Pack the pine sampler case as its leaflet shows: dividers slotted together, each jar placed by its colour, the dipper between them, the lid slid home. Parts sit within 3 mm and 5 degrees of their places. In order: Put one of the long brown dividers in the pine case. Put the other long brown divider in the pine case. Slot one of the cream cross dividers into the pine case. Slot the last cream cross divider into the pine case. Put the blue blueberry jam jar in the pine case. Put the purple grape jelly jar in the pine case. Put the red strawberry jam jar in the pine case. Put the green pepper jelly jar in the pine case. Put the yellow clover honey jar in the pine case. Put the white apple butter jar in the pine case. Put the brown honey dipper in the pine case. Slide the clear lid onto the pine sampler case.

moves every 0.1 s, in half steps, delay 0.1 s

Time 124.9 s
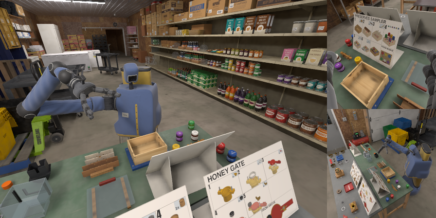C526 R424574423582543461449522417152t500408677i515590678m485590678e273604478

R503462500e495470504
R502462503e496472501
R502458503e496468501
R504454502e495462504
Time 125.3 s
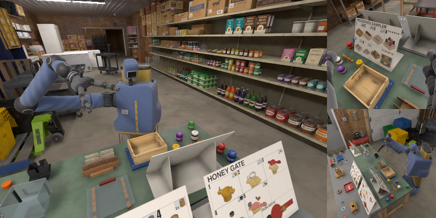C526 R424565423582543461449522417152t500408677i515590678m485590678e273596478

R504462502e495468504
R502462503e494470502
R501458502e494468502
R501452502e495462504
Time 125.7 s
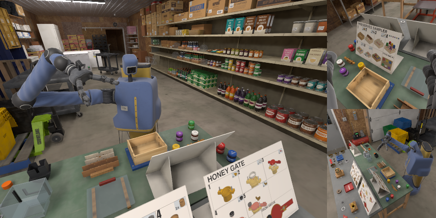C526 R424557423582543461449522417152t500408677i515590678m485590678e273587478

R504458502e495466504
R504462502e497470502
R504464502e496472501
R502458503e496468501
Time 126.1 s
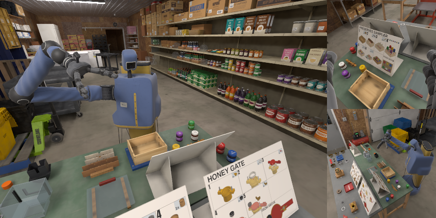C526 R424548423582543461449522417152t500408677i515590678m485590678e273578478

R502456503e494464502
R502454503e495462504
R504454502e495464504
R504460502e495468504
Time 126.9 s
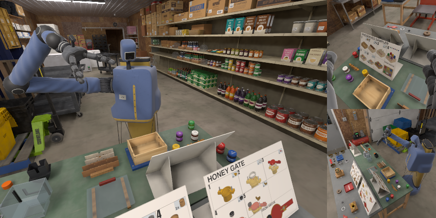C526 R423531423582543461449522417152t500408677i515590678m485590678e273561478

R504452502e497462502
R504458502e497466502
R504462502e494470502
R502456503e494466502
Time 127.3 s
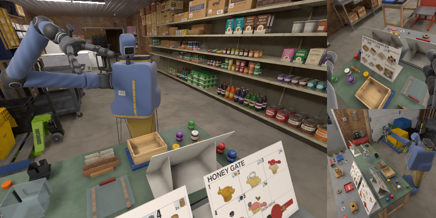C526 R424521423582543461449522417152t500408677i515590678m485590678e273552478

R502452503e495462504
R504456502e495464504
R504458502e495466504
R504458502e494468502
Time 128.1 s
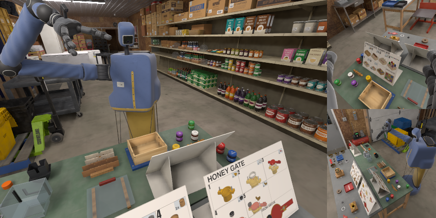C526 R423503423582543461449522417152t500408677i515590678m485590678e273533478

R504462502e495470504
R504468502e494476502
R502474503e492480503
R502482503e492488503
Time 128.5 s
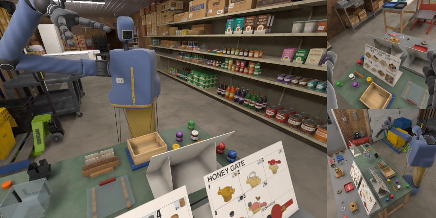C526 R424495423582543461449522417152t500408677i515590678m485590678e273525478

R504490502
R504494502
hold
hold
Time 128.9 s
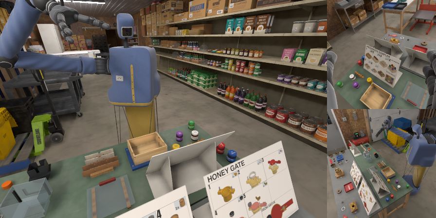C526 R423493423582543461449522417152t500408677i515590678m485590678e272523478

hold
B499501500
B496506501
B491514503
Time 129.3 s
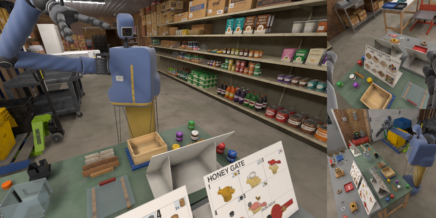C526 R424493423582542461449522417152t500408677i515590678m485590678e273523478

B486522504
B480530506
B475537507
B471543508
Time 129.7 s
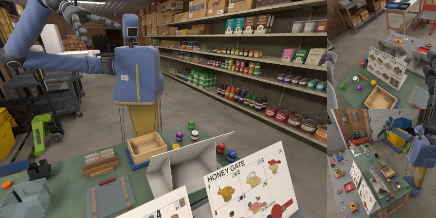C526 R438493429582543463451522416152t500408677i515590678m485590678e284522480

B468549509
B465553510
B463555511
B462557511
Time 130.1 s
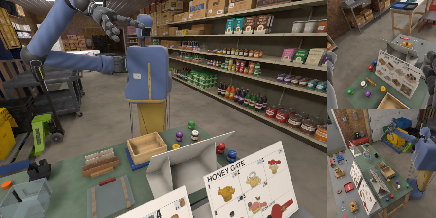C526 R465493441583543465453522415152t500408677i515590678m485590678e309523488

B462557511
B462557511
B464555511
B466552510
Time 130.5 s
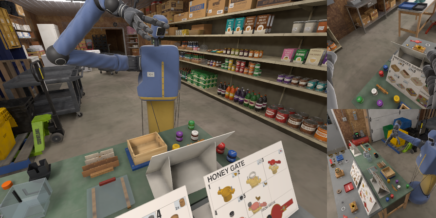C526 R496493455584543467456522413152t500408677i515590678m485590678e338523497

B469547509
B472541508
B476535506
B482528505
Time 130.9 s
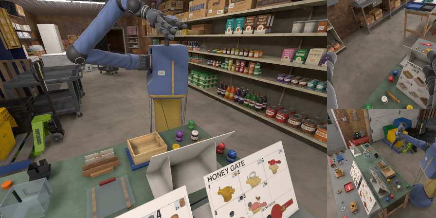C526 R521493467585543470458522412152t500408677i515590678m485590678e362523505

B487519504
B492511502
hold
hold
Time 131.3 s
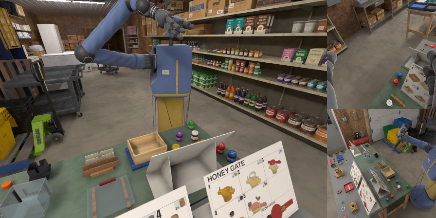C526 R530493472585543470459522412152t500408677i515590678m485590678e373523510

hold
hold
hold
hold
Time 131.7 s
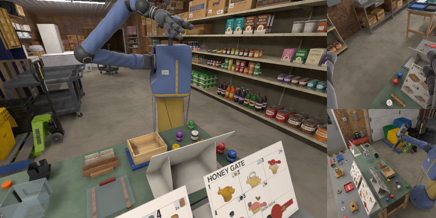C526 R529493472586542470459522412152t500408677i515590678m485590678e373523510

hold
hold
R493510498501504502500t500506500i500494500m500494500
R484524492504510502500t500512500i500488500m500488500
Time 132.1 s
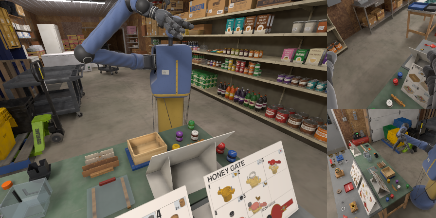C526 R529493472585543470458522412152t500408677i515590678m485590678e373523510

R469540487507516502500i500489500m500489500
R457554481511522504500t500510499i500490499m500490499
R447564476512526506500t500507499i500490499m500490499
R445572472512528506500t500506500i500489500m500489500
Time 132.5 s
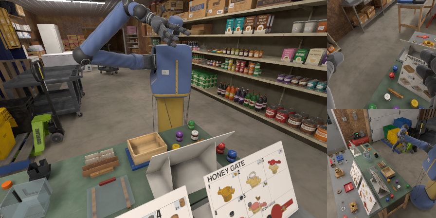C526 R521503467580547462446526420131t500422677i515576678m485576678e368526513

R444572471512528506500t500506500i500488500m500488500
R442572472512528506500t500507500i500487500m500487500
R442572472515530506500t500508500i500488500m500488500e467512532
R442572472513530507500t500508500i500488500m500488500e462492543
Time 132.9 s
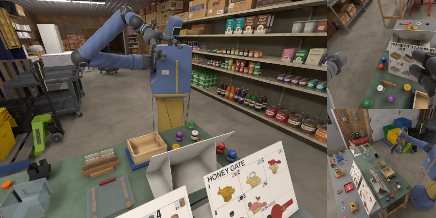C526 R507520460569553451430531436108t500430677i515561678m485561678e361531518

R444570471513530507500t500508500i500488500m500488500e467490539
R442570472512530506500t500509500i500488500m500488500e470490539
R444572471512530506500t500509500i500488500m500488500e475488536
R442572472513530507500t500510500i500488500m500488500e478492527
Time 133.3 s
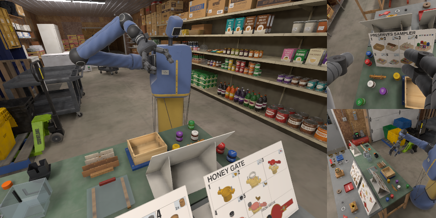C526 R494537452555561443417534456085t500440677i515547678m485547678e355528526

R442572472515528506500t500510500i500488500m500488500e483488527
R442572469515528506500t500511500i500488500m500488500e486484524
R444568471512530506500t500512500i500488500m500488500e491480520
R444572471513530507500t500512500i500488500m500488500e494484512
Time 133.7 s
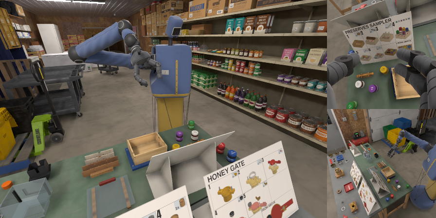C526 R481553445540569440409534478059t500452677i515533678m485533678e351525531

R444572471513530507500t500512500i500495500m500495500e497480510
R442572469513530507500t500512500i500495500m500495500e499484506
R442570469512530506500t500512500i500497500m500497500e504478505
R442570469512530506500t500501500i500499500m500499500e507480499
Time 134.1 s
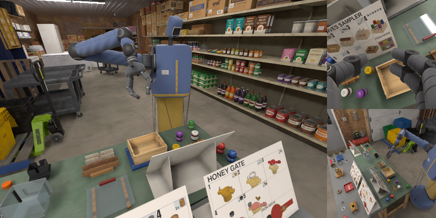C526 R467570438524577441405532502036t500467677i515525678m485525678e351521533

R441570471513530507500t500505498i500493498m500493498e512474496
R444572471513528507500t500504500i500499500m500499500e516482488
R444570468513528507500t500505500e519478485
R442572469513530507500t500503501e521488478
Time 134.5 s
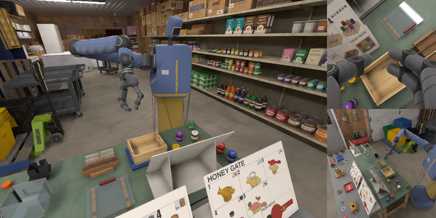C526 R454587430509583445407527525026t500473676i515521677m485521677e354515532

R442570469512530506500t500503499i500498499m500498499e527484476
R444572468512530506500t500508497i500493498m500493498e529486472
R443570466513530507500t500501500i500501500m500501500e528504465
R444572468513528507500e527520460
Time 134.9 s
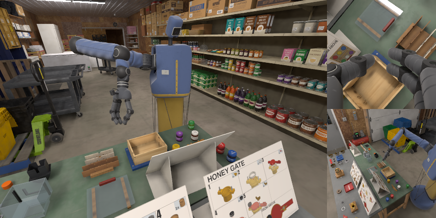C526 R440603423495588453414520547018t500478675i515519677m485519677e359511527

R441574468514528504500e530522458
R443572466512530506500e539500459
R444572468512530506500e545502454
R445568470512528506500e541524452
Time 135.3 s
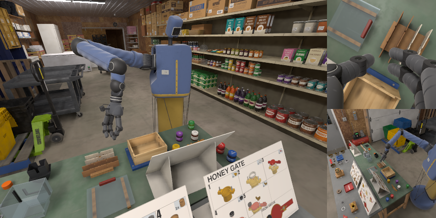C526 R427620415482592466426511566024t500476676i515522678m485522678e367513519

R446566471512526506500e537538453
R453558473509522505500e535536457
R467540481507518505500
R480524491504512505500
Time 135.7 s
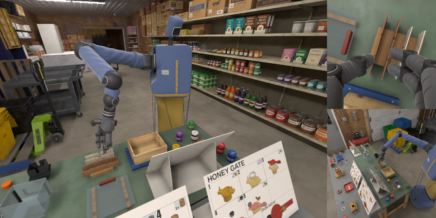C526 R415634409474594478439502579024t500476676i515523678m485523678e375518510

R492508496
R500500500
R504498502500500500500
R504498502
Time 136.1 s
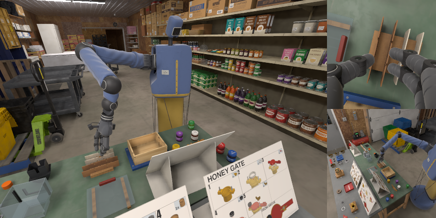C526 R413637408472594480442500582024t500476676i515523678m485523678e377520507

hold
hold
hold
R502494503
R505492503
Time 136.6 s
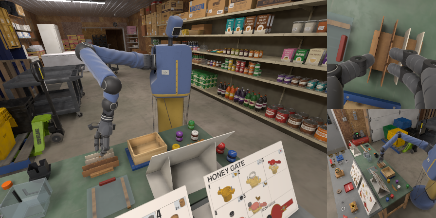C526 R413637408472594481442500582024t500476676i515523678m485523678e377520507

hold
hold
hold
R500502500502502496500t500504500i500496500m500496500
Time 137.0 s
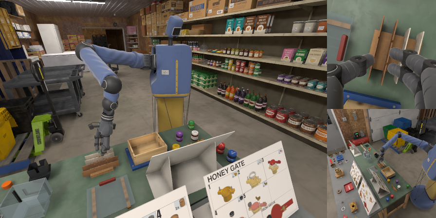C526 R413636408472594481442500582024t500476676i515523678m485523678e377520507

R499508496505506493500
R495516491508508488500t500504500i500496500m500496500
R494524487512510483500t500504500i500496500m500496500
R491530482517514479500t500504500i500496500m500496500
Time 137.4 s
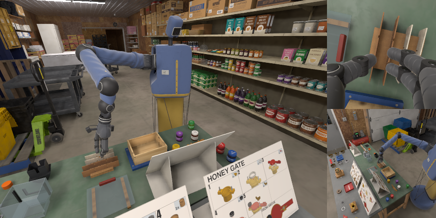C526 R413640406478597487446499584016t500480676i515519678m485519678e378522506

R492532481517516476500t500502500i500499500m500499500
R493528482514514479500t500508497i500494498m500494498
R493526488512512483500t500502500i500499500m500499500e528524475
R495518491510510487500t500506498i500495499m500495499e533508477
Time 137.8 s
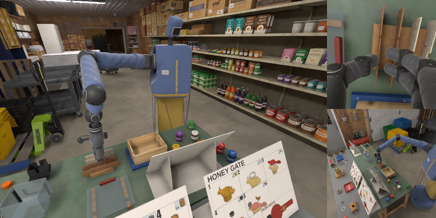C526 R411647402493600500455496589007t500486675i515515677m485515677e381530502

R498508494505506491500t500497502i500501501m500501501e527508479
R500500497t500502500i500498500m500498500
Rt500497502i500502501m500502501
Rt500498501
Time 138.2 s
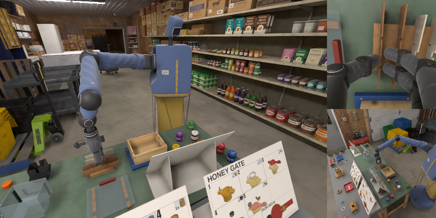C526 R411650401498600505458495591004t500487676i515513677m485513677e385531499

hold
R502500503
R501508502
R500518503
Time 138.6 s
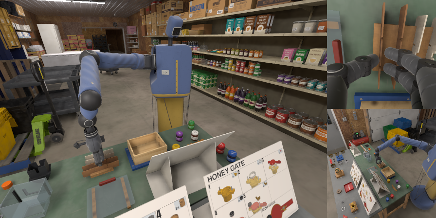C526 R410650401498600504458495591008t500484677i515515678m485515678e385531499

R501528502501502502500
R501532502
R501530502
R500520503
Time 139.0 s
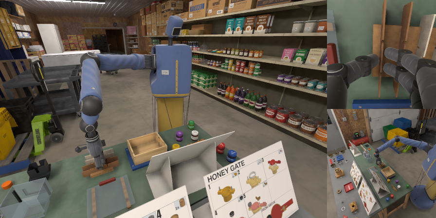C526 R410657401498600505459494591008t500484677i515515678m485515678e386534498

R501508502
R502500503
hold
hold
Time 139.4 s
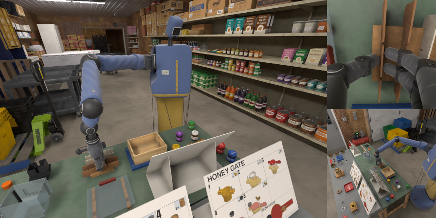C526 R410659401498600505459494591008t500484677i515515678m485515678e386536497

R501496502t500505500i500496500m500496500
hold
Rt500506500i500495500m500495500
Rt500504500i500495500m500495500
Rt500504498i500497499m500497499
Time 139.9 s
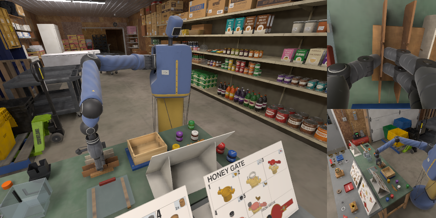C526 R410659401498600505459495591001t500488677i515512678m485512678e386536497

Rt500513493i500491495m500491495
Rt500521488i500485492m500485492
Rt500523487i500483491m500483491
Rt500522488i500483492m500483492
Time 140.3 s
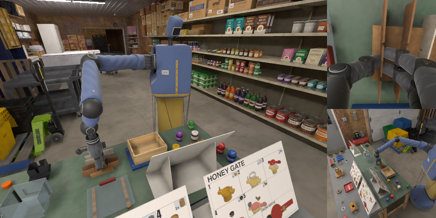C526 R410659401498600505459494591000t500490676i515510677m485510677e386536497

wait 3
R501494502
R501482502
R502466503
R502448503
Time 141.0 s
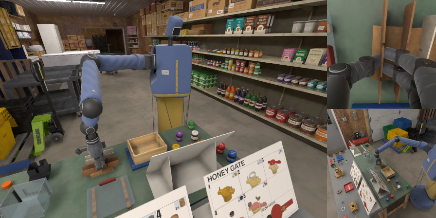C526 R410658401498600505459495591000t500491676i515510677m485510677e386536498

R504432505
R513418507
R527408514e515442503
R552424527e518434506
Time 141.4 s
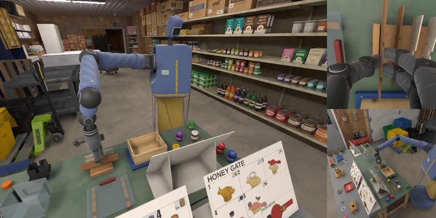C526 R411645401498600504459495591000t500491676i515510677m485510677e385528500

R576446541e514454504
R588474550e507484499
R592492552503500500500e508496497
R595500552e514496492
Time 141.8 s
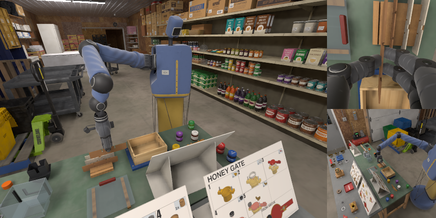C526 R425633409497600504459495591000t500491676i515510677m485510677e386517502

R600500551e525480490
R597498551e528476490
R596498554e526490487
R596498554e524498486
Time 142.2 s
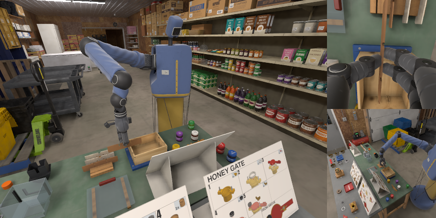C526 R445634420497600505459494591000t500491676i515510677m485510677e389512502

R595500552502500499500e526506482
R587504545e528510480
R575510540
R548518528
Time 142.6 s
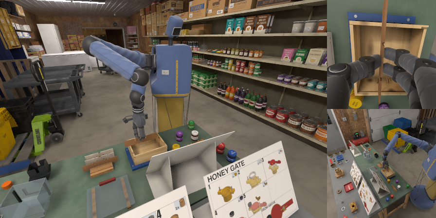C526 R465634431497600505459494591000t500491676i515510677m485510677e395511499

R524524514
R508516504
hold
hold
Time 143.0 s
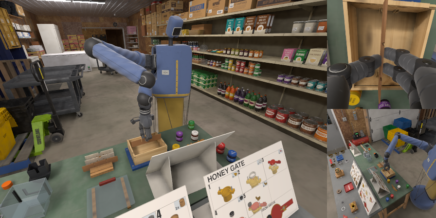C526 R472639435497600506459493591000t500491676i515510677m485510677e397514497

R502496503
hold
hold
R501508502501500502500
R502520503
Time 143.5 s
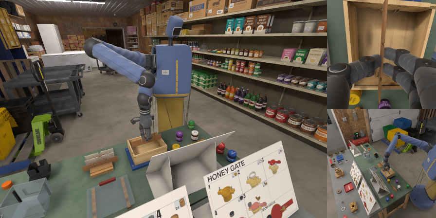C526 R472639435497600506459493591000t500491676i515510677m485510677e397514497

R504532502
R503538500
R501536502500498500500
R502528503
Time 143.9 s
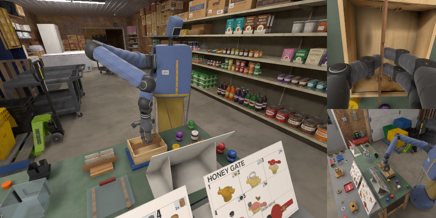C526 R472646435497600507459492591000t500491676i515510677m485510677e398518495

R502514503500500500500
hold
hold
hold
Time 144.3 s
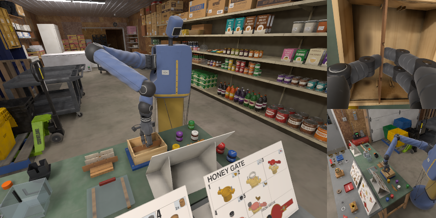C526 R472650435497600507458492590000t500491676i515510677m485510677e398521494

R502506503
R501514504497500500500
R500518503
R501518502496500498500e493512501
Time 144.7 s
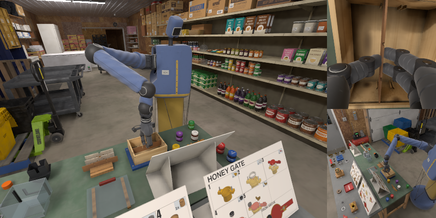C526 R472652435497600506458493591000t500491676i515510677m485510677e398522494

R502522503492500496500
R501524504488500494500
R501524504489500496500
R501520502
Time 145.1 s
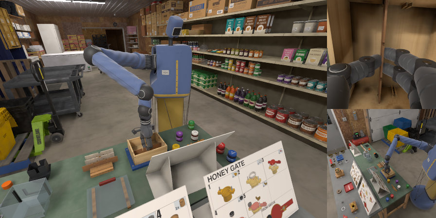C526 R472657435500600500458500591000t500491676i515510677m485510677e394525495

R501510502t500521489m500483492
hold
hold
R502498503496500498500t500516492i500487494m500487494
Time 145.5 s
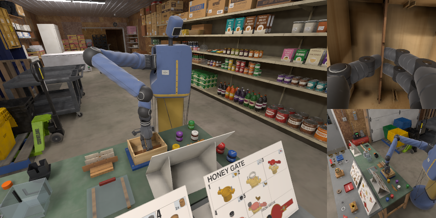C526 R472660435500600499458501591000t500491676i515510677m485510677e393526495

R502498503493500498500t500505497i500495498m500495498
R502498503492500496500t500499500i500501500m500501500
R502496503492500496500t500498500i500502500m500502500
R501490504t500498500i500503500m500503500
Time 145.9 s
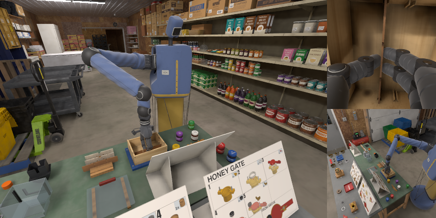C526 R472659435502600495458506591000t500489676i515511677m485511677e390527497

R501482502
R503468500
R502452503t500499500
R502430503t500498500e497460512
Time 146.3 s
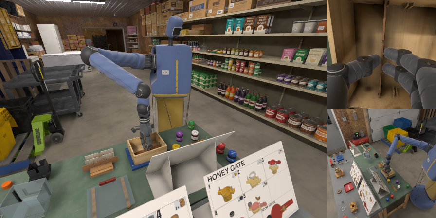C526 R472655435503600493458508591004t500487676i515513677m485513677e388525498

R497418500503500500500t500498500
R474428490504500502500t500498501i500501501m500501501
R444452481505500503500
R422478473
